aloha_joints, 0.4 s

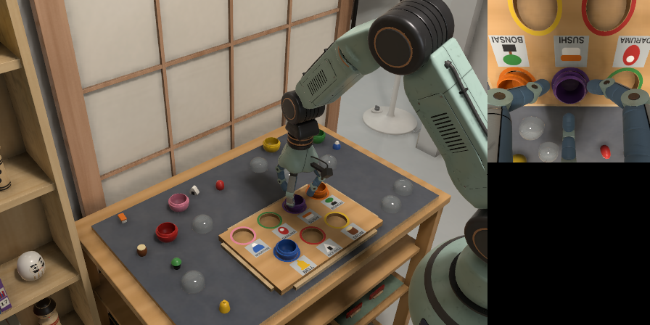R joints 86 30 111 18 39 -70, 9 -470 66, 0 -1 -100, 87 -49 0, 55, tips 0 -36 146, 30 18 146, -31 18 146. Torso joints 160. Base. Camera 727 209 861, -51 -63 -58, -78 63 0
[1.494, 0.531, 1.929, 0.309, 0.684, -1.226, 0.39, 0.000, -0.036, 0.146, 0.030, 0.018, 0.146, -0.031, 0.018, 0.146, 0.160, 0.000, 0.000, 0.000]

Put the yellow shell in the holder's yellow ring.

[1.576, 0.628, 1.684, 0.261, 0.843, -1.244, 0.45, 0.000, -0.040, 0.146, 0.034, 0.020, 0.146, -0.035, 0.020, 0.146, 0.160, 0.000, 0.000, 0.000]
